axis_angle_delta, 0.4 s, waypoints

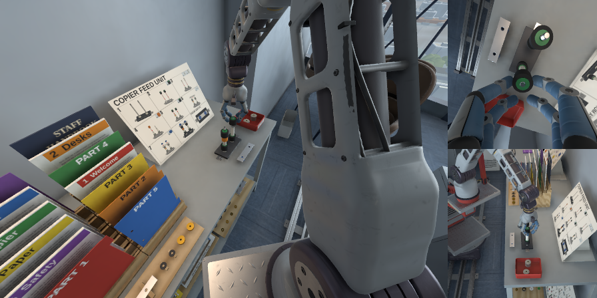R 884 40 140, 1 0 -100, 26 97 1, 28, tips 18 -21 147, 18 23 147, -18 15 145, -18 -15 144. Head -9 47. Camera 307 177 574, 67 -11 -73, -16 -99 0

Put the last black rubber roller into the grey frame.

position: 0.0 0.0 -1.6; rotation: 0.07 -0.99 0.11 0.1; gripper: 2.9; thumb: 0.0 -0.1 0.0; index: 0.0 0.1 0.0; middle: 0.0 0.3 0.1; ring: 0.0 -0.2 0.1
head: -0.2 0.0
